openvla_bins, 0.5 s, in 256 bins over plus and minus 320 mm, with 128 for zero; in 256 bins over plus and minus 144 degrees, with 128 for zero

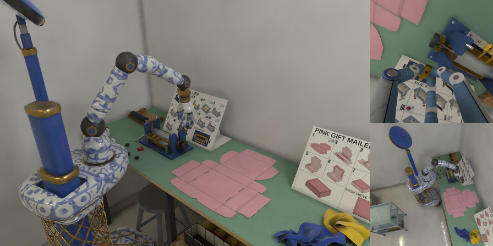R 12 11 1712, 8 86 51, -68 -33 65, 9, tips 0 -23 146, 5 3 147, -7 4 147. Base. Camera 915, -6 -90 -43

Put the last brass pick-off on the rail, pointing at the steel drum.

80 134 135 128 132 130 0 128 128 128 128 128 128 128 128 128 128 128 128
